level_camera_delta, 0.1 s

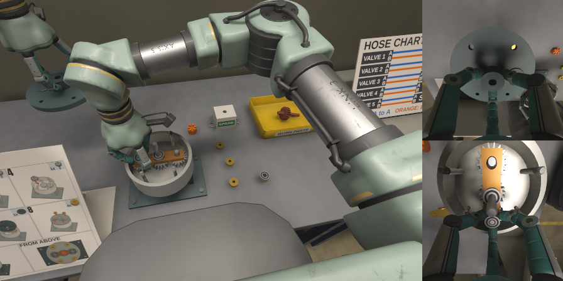R -173 426 277, 0 100 0, -33 0 -94, 26, tips 0 -21 146, 17 11 146, -18 11 146. L -372 310 426, 0 100 0, 76 0 65, 33, tips 0 25 145, 22 -12 146, -20 -12 146. Camera 570, 0 79 61, 100 0 0

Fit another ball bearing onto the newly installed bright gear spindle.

R500500500500500500503t500498500i500500500m500500500 L500497499500500500485t502472485i465523472m529515481
